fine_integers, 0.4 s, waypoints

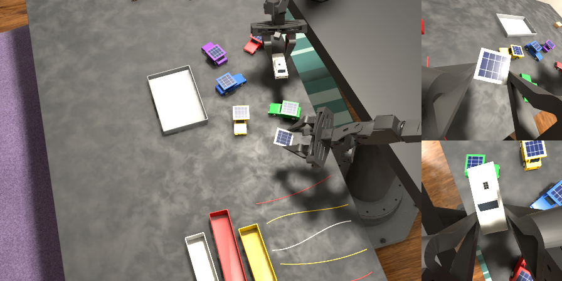R 352 -172 915, 20 47 -86, 95 -30 5, 34. L 445 81 931, 59 -54 -60, -61 -78 11, 44. Camera 852 690 2202, -15 -47 -87, -92 38 -5
35245,-17157,91464,-22349,-16715,-6631,3411,44479,8113,93130,23961,-7551,11393,4390

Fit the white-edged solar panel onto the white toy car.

37313,-10395,94794,-20700,-18446,-6291,2410,41750,7908,98635,20627,-12183,9991,3390
